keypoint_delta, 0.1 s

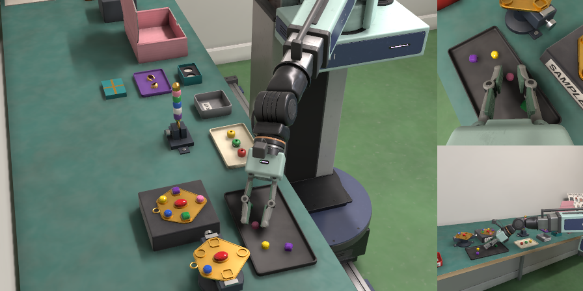R 70 831 846, -20 65 -73, -97 0 26, 27. Camera 858, 0 61 79, 100 0 0

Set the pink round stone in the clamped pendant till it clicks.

R500500500474500507526501493
